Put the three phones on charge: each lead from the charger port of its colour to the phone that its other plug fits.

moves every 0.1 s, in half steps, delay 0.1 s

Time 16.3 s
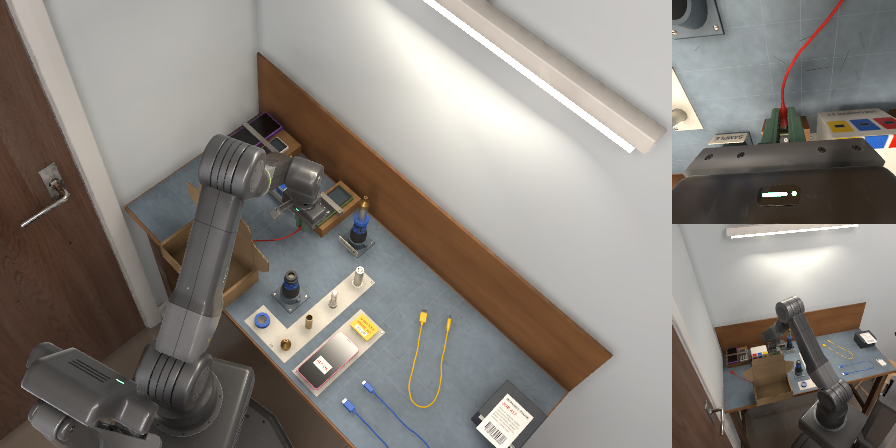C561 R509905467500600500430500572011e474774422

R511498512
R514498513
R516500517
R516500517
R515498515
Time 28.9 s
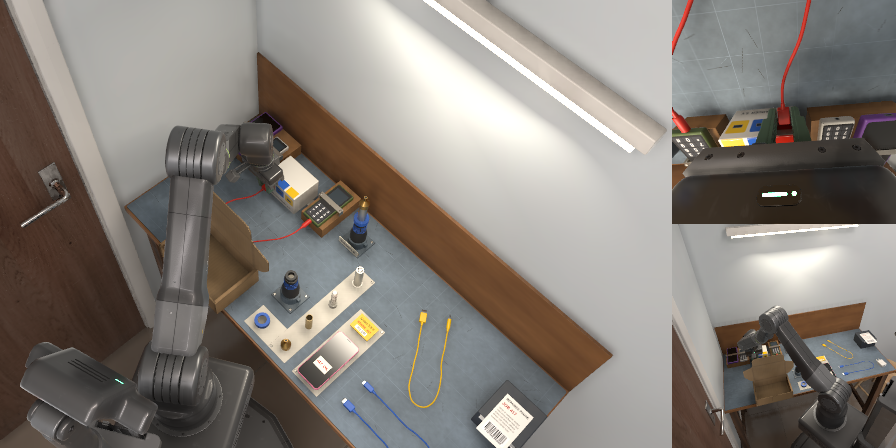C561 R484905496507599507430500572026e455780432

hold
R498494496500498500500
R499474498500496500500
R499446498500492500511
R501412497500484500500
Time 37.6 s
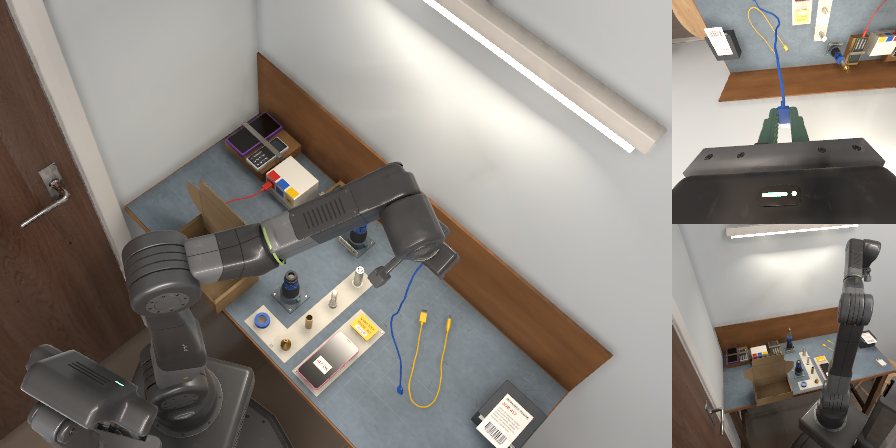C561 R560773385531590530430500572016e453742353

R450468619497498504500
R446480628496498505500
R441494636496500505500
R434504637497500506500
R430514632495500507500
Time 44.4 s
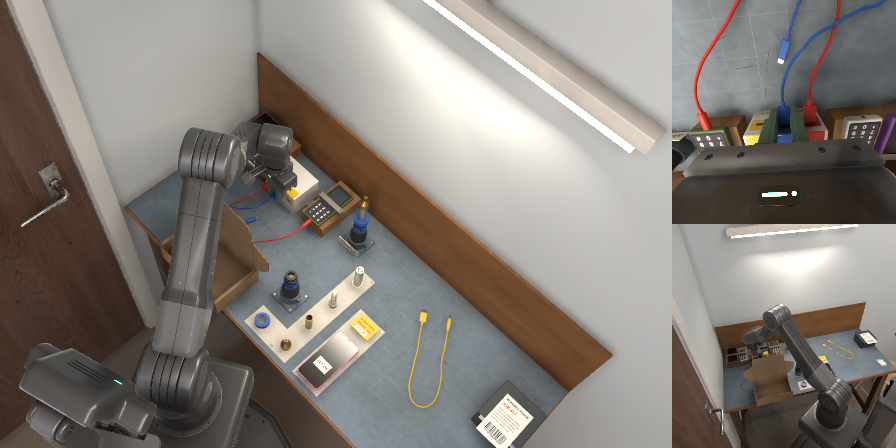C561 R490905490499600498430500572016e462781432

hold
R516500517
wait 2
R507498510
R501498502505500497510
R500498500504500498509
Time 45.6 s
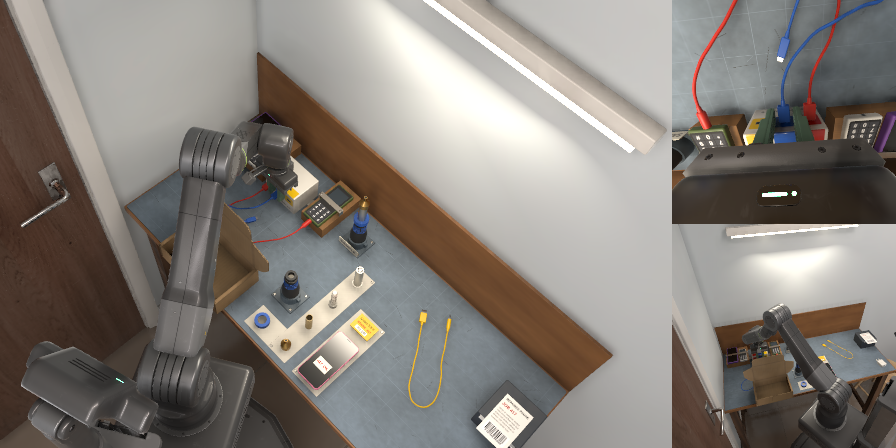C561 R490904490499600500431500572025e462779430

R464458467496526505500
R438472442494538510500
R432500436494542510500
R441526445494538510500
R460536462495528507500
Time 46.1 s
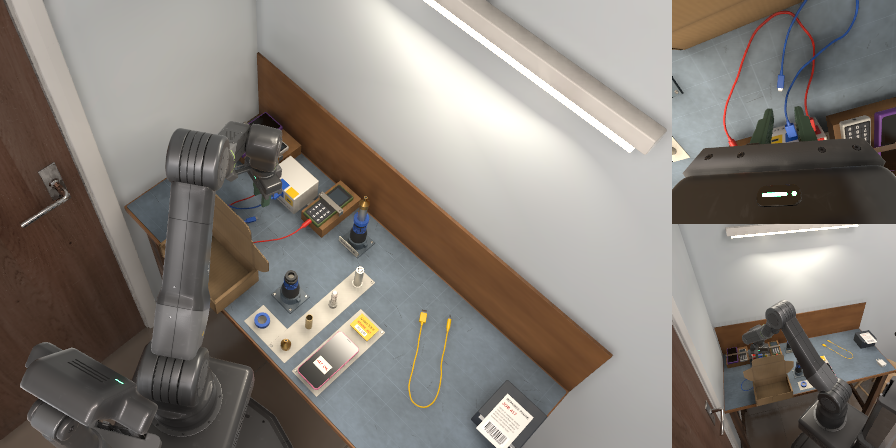C561 R478899479492600496454500589030e456772424

R478528480498516505500
R490514490499506503500
R497504495
hold
hold
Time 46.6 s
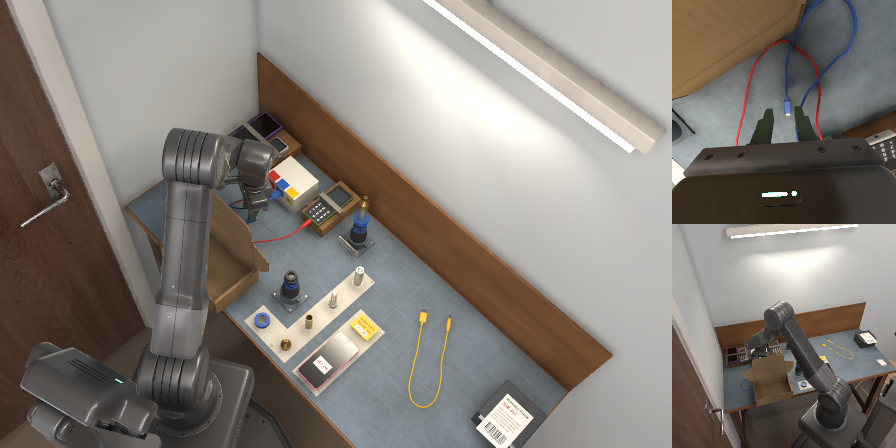C561 R473904475489599496464500593030e456773425

hold
R499516498500502500490
R498534496
R497544499
R497540504501500502500
R497532504
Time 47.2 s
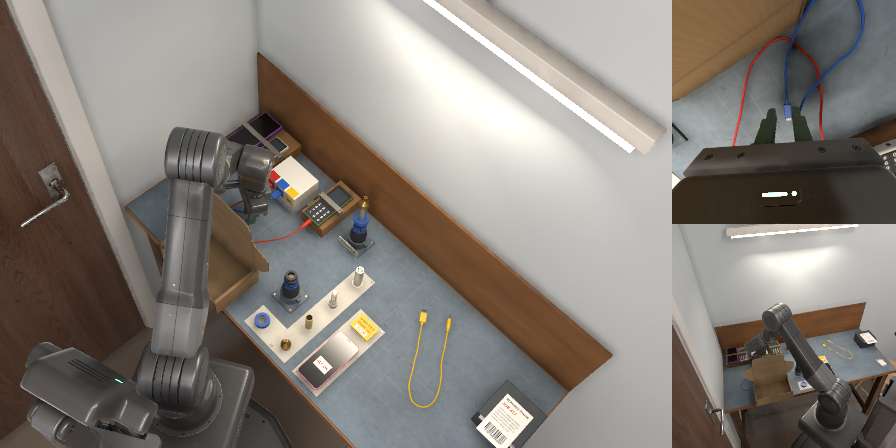C561 R473912475489599496465500594020e456778430

R499522503
R499512503
R498506501
hold
R499500498
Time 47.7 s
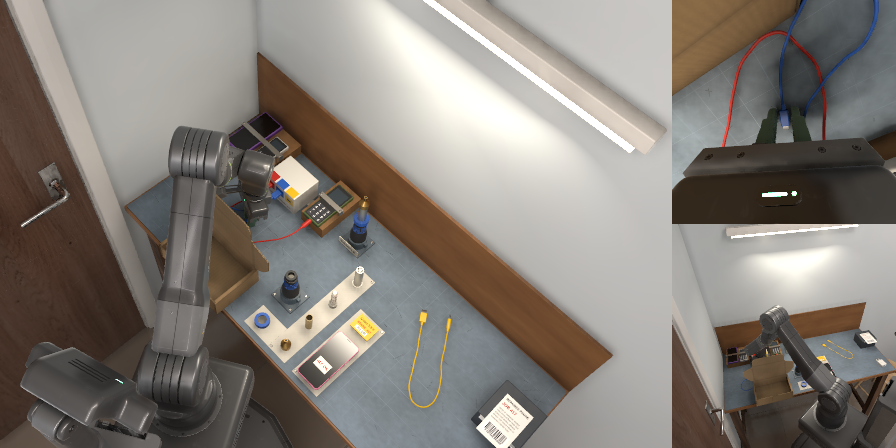C561 R473916476488599496465500594020e457781432

R499500498500500500480
hold
hold
hold
hold
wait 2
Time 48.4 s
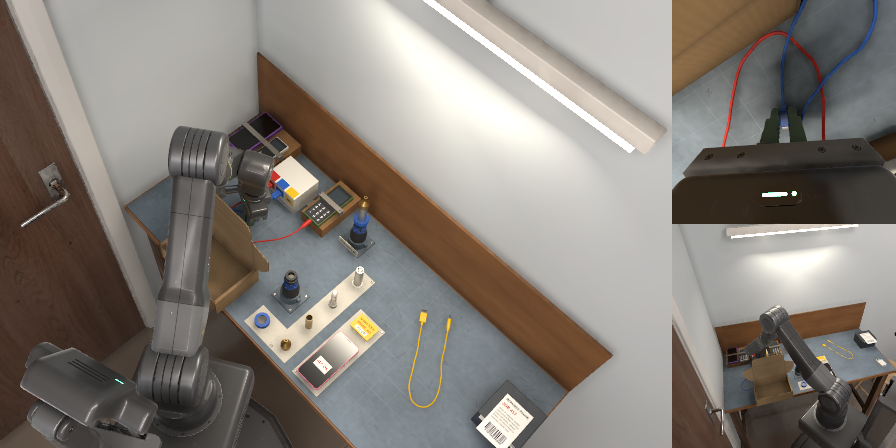C561 R473916476488599496465500594012e457781432

hold
R500474500
R500446500
R498414501
R494400510500496500500
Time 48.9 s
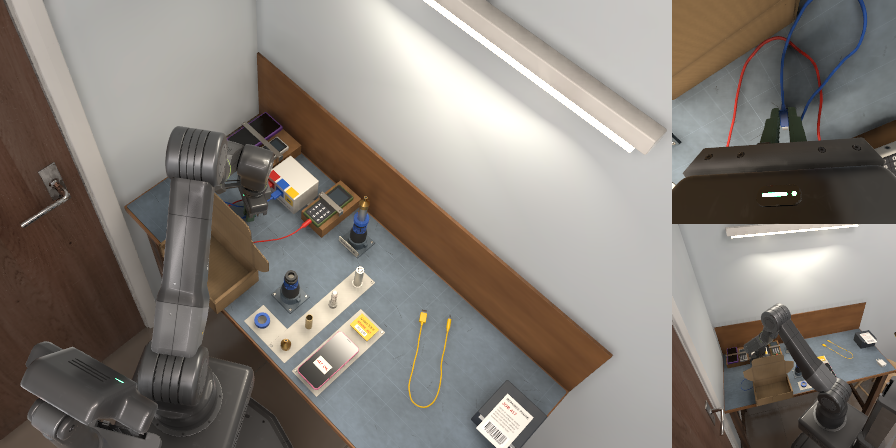C561 R472906476488599496465500594012e456774426

R475426547500486500500
R459468585500476500500
R450496606500472500500
R447504610500472500500
R448504607500472500500
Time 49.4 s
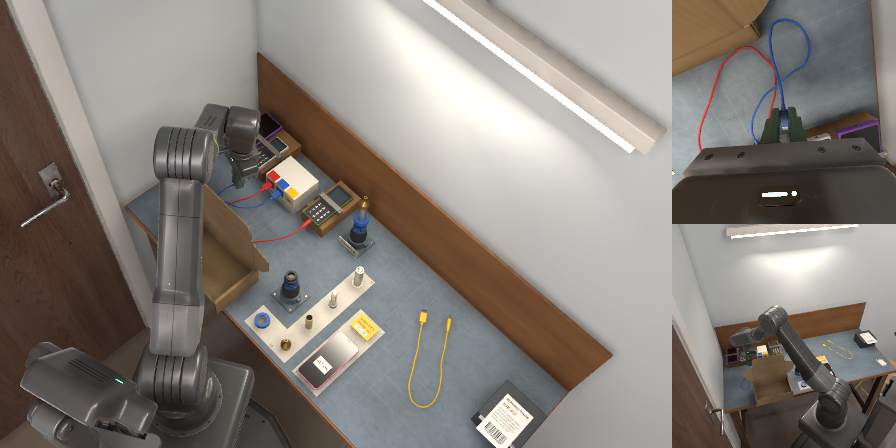C561 R462896498489599493447500585012e449780432

R451506603500472500500
R459518585503474501500
R468530564503480501500
R487534536503488501500
R499532514
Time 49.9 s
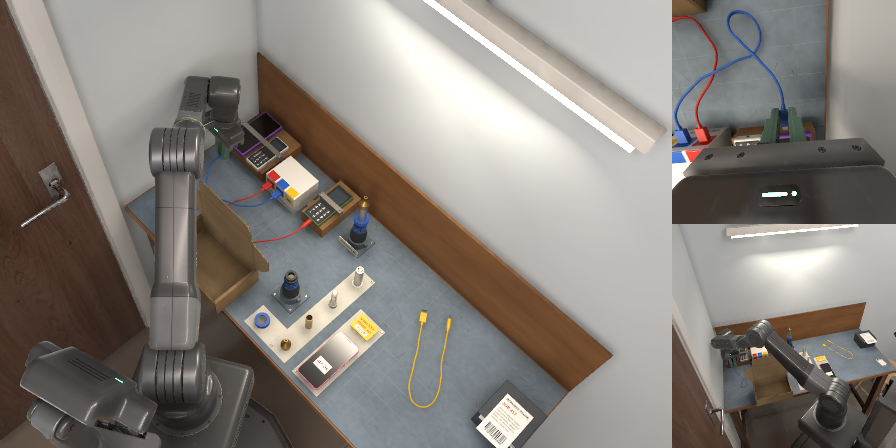C561 R453902519491599491431500572012e443798445

R505518502
R504504498500500500500
hold
hold
hold
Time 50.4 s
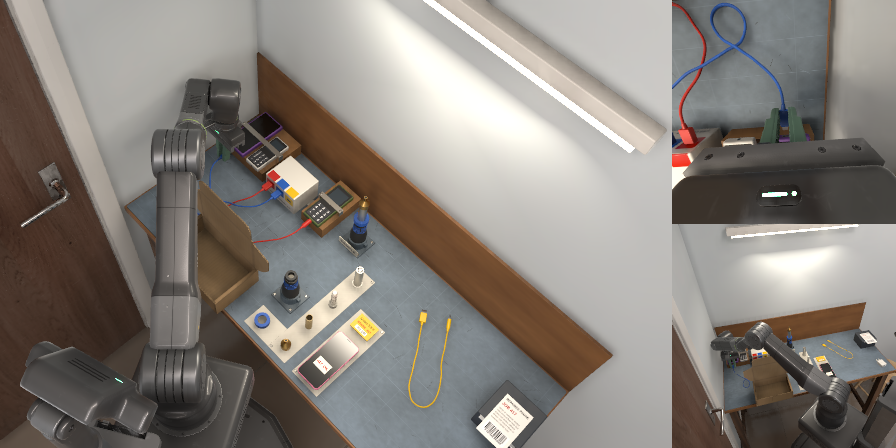C561 R453905520491599491430500572012e443800445

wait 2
R506498503
R511498508
R513498511
R513498511
R515498510
R515498512
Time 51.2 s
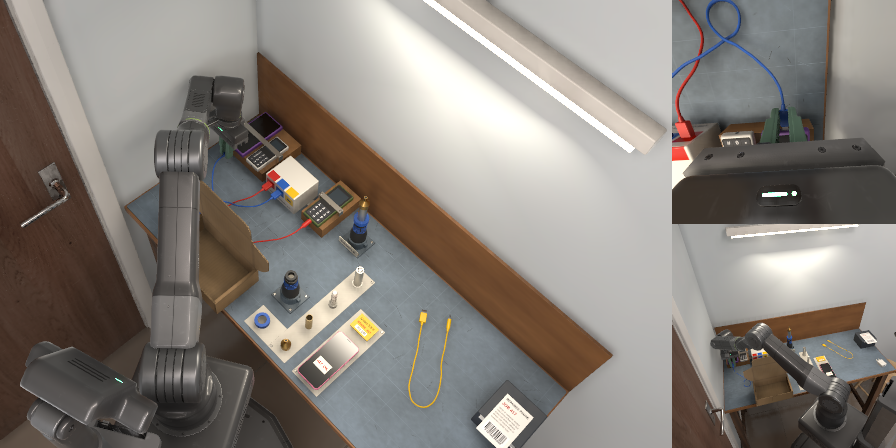C561 R455905522491599491430500572012e445803447

R520498517
R522498520
R518498517
hold
hold
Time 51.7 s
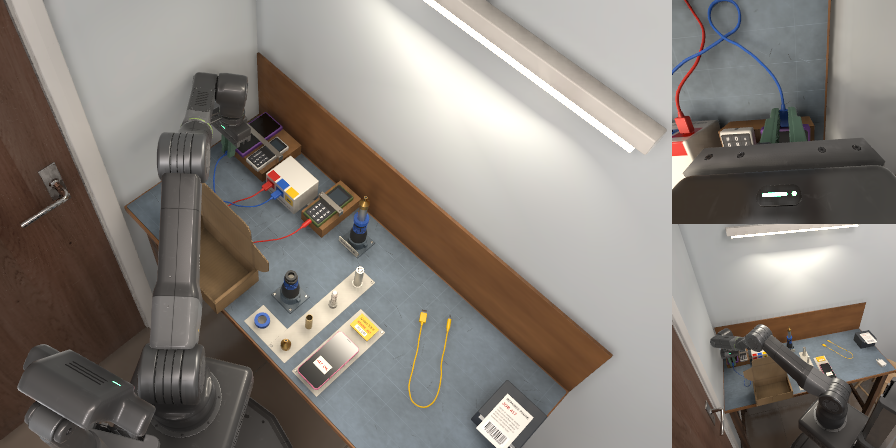C561 R456905523490599489430501571012e446805448

R508498507
R500498500505502497512
R499498498
R502498499504500498500
hold
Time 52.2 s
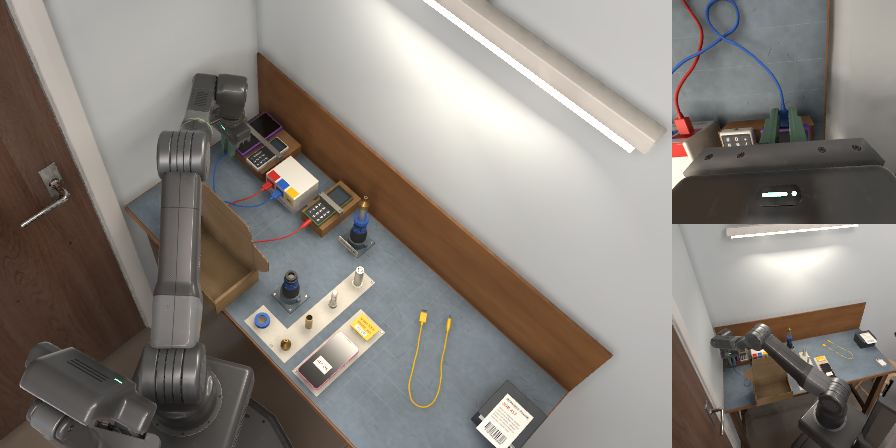C561 R457905523490599491431500572024e446803448

R500492496
R502472495
R507448487502498499512
R527438454504494498500
R547442418503490496500
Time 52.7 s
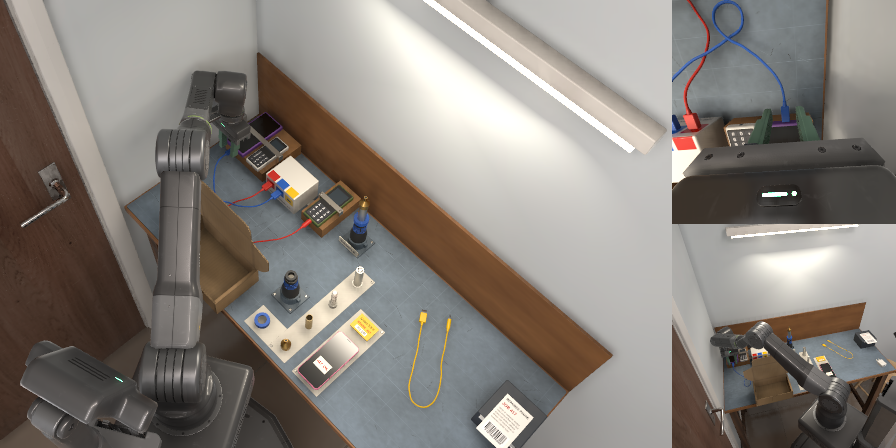C561 R458898521491599492430499571036e446794442

R565456400503490496500
R574472397501490497500
R583486400501490497500
R586492402504490498500
R587494404504490498500
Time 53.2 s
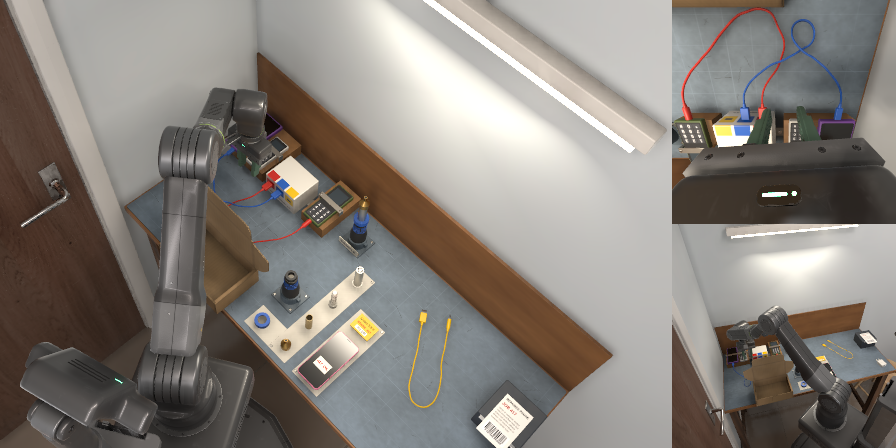C561 R477889494495600494423500564036e456774426

R589494403503490496500
R588496406503490496500
R588496406503490496500
R588496406503490496500
R588494406503490496500
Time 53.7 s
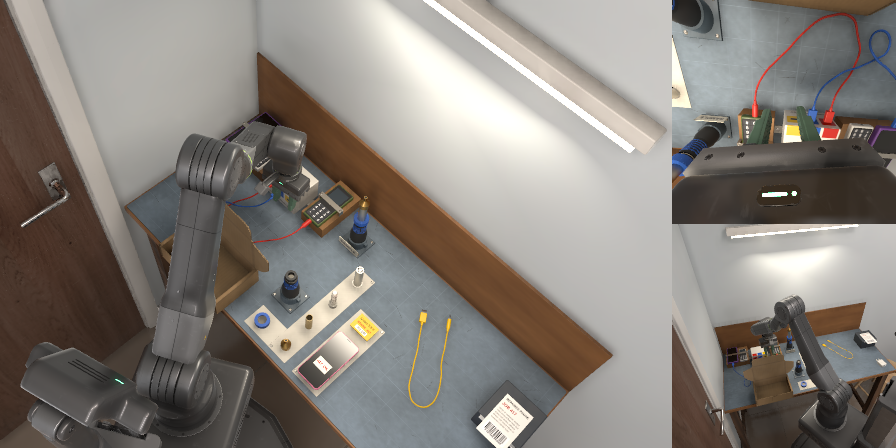C561 R501888469497600497417499556036e468765413

R588496406503490496500
R587496404503490496500
R588496406503490496500
R589496407503490496500
R592498413504490498500
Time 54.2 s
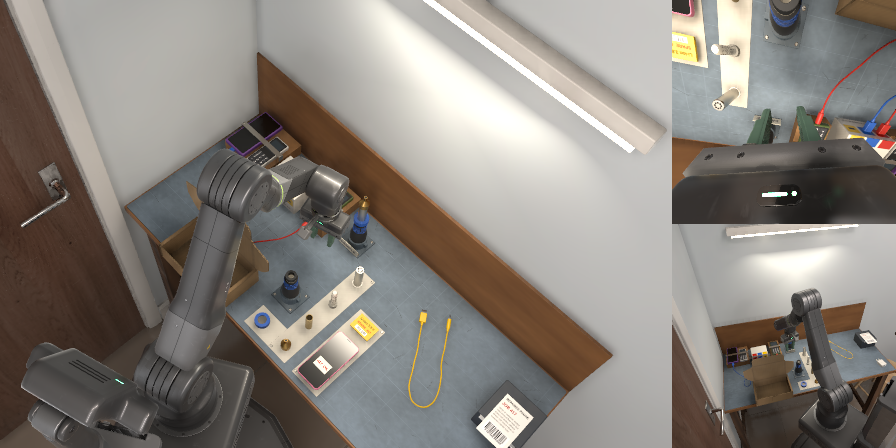C561 R525888443500600500412499548036e480760400

R598500421504490498500
R607504432503490496500
R613506440503490496500
R615510448503490496500
R618510453504490498500
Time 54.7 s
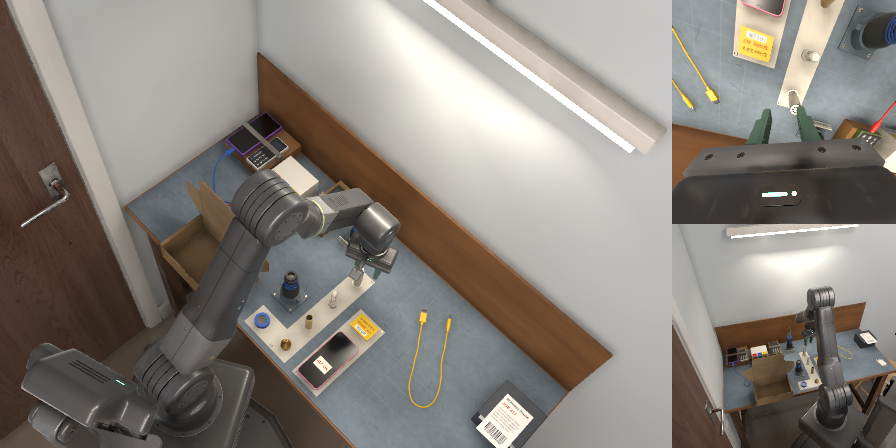C561 R554889424501600504408499539036e497765392

R619510455504490498500
R618512453503490496500
R613520453504490495500
R608530456505490497500
R591550463504490498500
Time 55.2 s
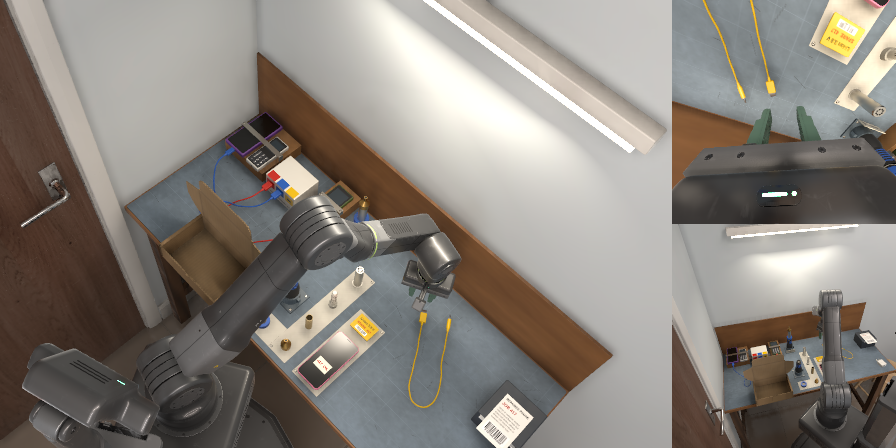C561 R586894411502600508405499530036e517778387

R570564470504492498500
R543558479504494498500
R522540486
R506518494501498497500
hold
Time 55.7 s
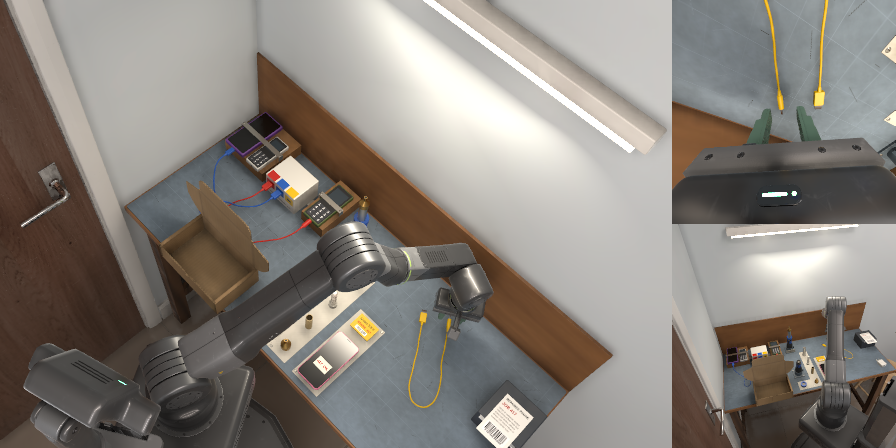C561 R600908405502599511403499524036e528790386

hold
hold
R499498498
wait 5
R496498502
hold
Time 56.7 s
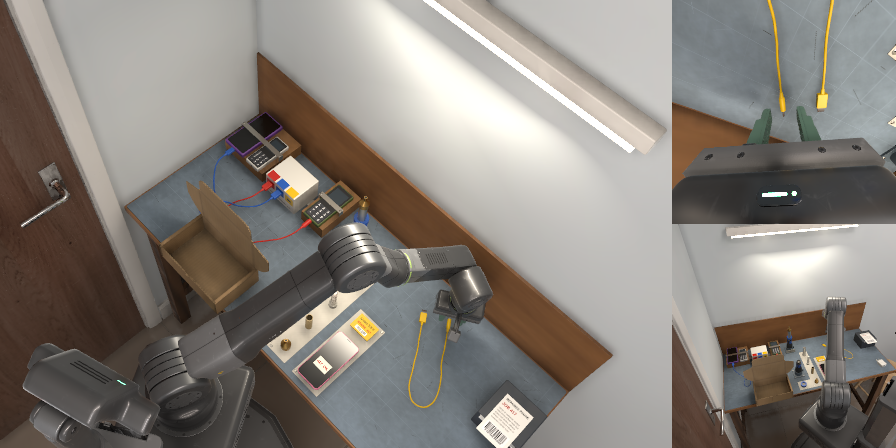C561 R600908405502599511403500524036e528790386

hold
hold
R498516496500500500486
R500536496
R501538497
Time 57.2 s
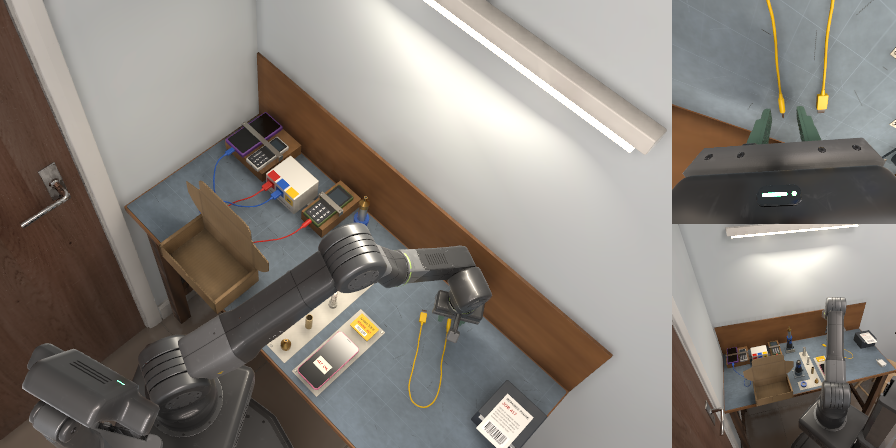C561 R600912405502599510403500524036e529793386

R502528499
R499516498
hold
hold
R497498499499500498478
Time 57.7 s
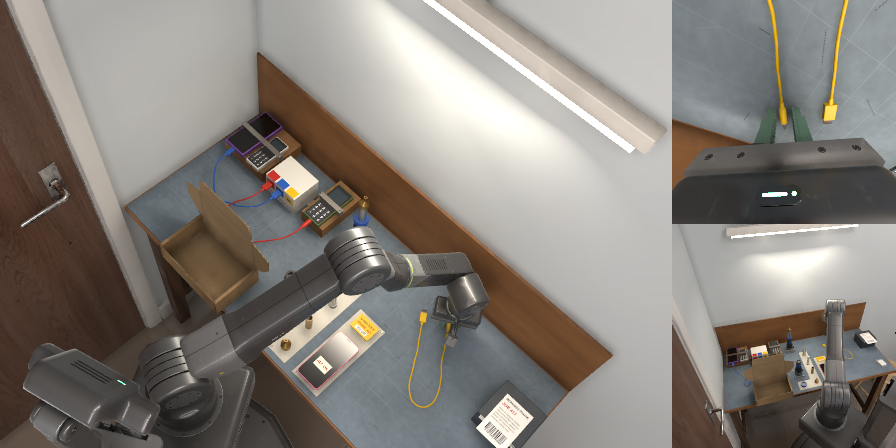C561 R601916405502599511403500524022e531796387

hold
hold
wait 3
R500490500
R498480501
R497468499502502499500
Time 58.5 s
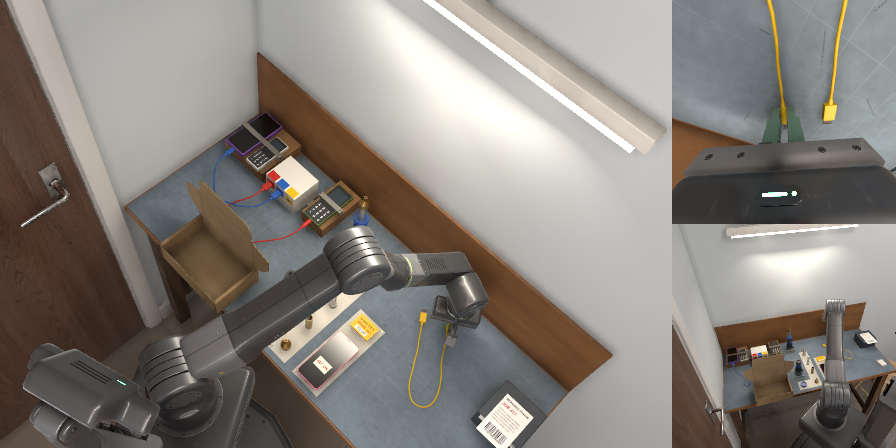C561 R601915405503599510403500524008e530794387

R497458499503504501500
R498446501504506500500
R499434503506510499500
R497422504506514499500
R498412505508516498500
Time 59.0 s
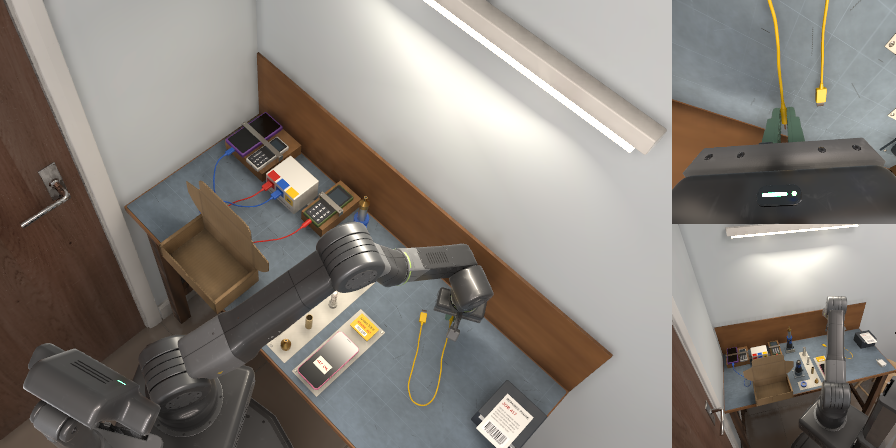C561 R601901406504599514405500530008e525785384

R498400508509518495500
R497388506511520494500
R497376506513522495500
R498366505515524494500
R499362507514524493500
